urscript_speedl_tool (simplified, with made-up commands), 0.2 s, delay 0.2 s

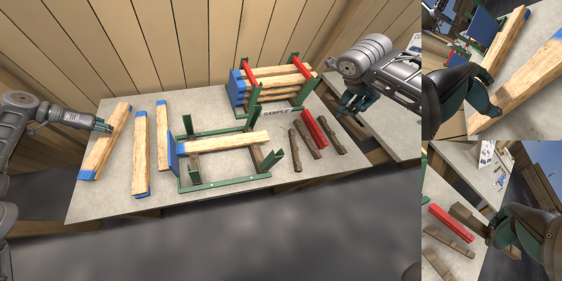R 485 393 342, 4 97 -24, 99 0 17, 17, tips 15 30 124, 23 62 125, 6 62 125, -10 43 56. L -490 519 357, 3 94 33, -100 0 9, 66, tips 15 -6 125, 24 -87 126, 6 -87 126, -10 -40 66. Base. Head -10 60. Camera 606, 0 87 50, 100 0 0

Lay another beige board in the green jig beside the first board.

right: speedl(in_tool([0.000, 0.000, 0.000, 0.00, 0.00, 0.00]), a=5)
right: rq_move(250)
right: set_thumb([0.000, 0.000, 0.000])
right: set_index([0.000, 0.000, 0.000])
right: set_middle([0.000, 0.000, 0.000])
right: set_ring([0.000, 0.000, 0.000])
left: speedl(in_tool([0.000, -0.001, 0.002, 0.00, 0.00, 0.00]), a=5)
left: rq_move(79)
left: set_thumb([0.000, 0.000, 0.000])
left: set_index([0.000, 0.000, 0.000])
left: set_middle([0.000, 0.000, 0.000])
left: set_ring([0.000, 0.000, 0.000])
set_base([0.000, 0.000, 0.00])
set_head([0.00, 0.00])
